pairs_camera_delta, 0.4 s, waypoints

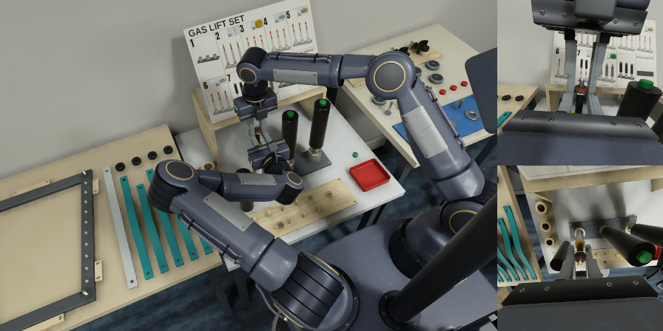R 24 -110 1025, 6 59 81, 92 -35 19, 22. L 23 -100 1048, -35 -71 61, 93 -31 17, 24. Base. Camera 1051, -5 -59 -81

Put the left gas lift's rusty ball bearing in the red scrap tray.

R: position x=+3 y=-1 z=+0 rotation rx=-0.3 ry=-2.6 rz=-3.7 grip=-22 | L: position x=+4 y=+0 z=+2 rotation rx=+0.0 ry=+0.0 rz=+0.0 grip=-24 | base forward=+0 left=+0 turn_left=+0.0
